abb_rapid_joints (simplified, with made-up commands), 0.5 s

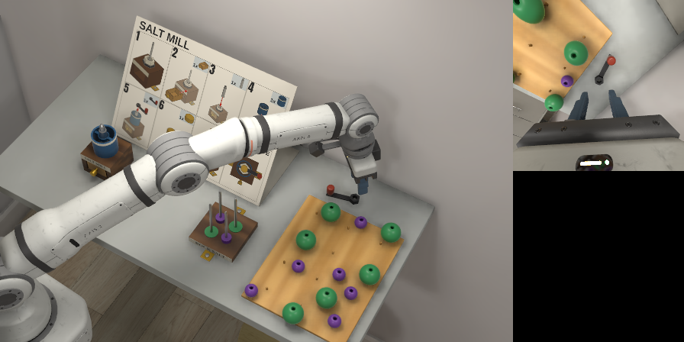R joints 33 60 39 -2 72 9, 700 -426 77, 10 -10 -99, 67 74 0, 38. Torso joints 385. Base. Camera -368 -847 1563, 51 33 -79, 56 -83 2
MoveAbsJ [33.3,60.1,39.3,-1.5,72.5,9.0], v10, fine, tool0;
g_MoveTo 38.1;
Set_torso [384.5];
Set_base [0.0,0.0,0.0];

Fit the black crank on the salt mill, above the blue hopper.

MoveAbsJ [33.0,63.1,42.1,-1.3,66.1,9.4], v150, fine, tool0;
Set_base [-0.3,0.0,0.0];
